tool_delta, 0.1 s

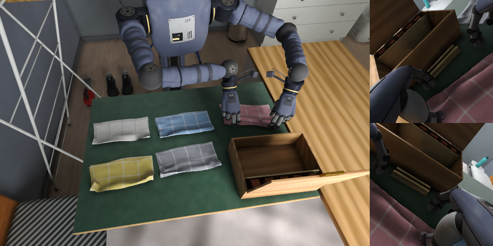R 218 755 563, 11 99 1, 5 0 -100, 46, tips 15 16 124, 24 78 125, 6 78 125, -10 40 66, -21 39 59. L 391 756 555, -11 99 3, 25 0 97, 52, tips 15 -13 124, 24 -80 126, 6 -80 125, -10 -40 66, -21 -39 60. Base. Camera 799, 0 82 58, 100 0 0

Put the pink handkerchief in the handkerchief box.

R500500500500500500504t500498500i500502500m500502500l501500500 L500501500500500500499t500500500i500500500m500500500r500500500l500500500 B500500500
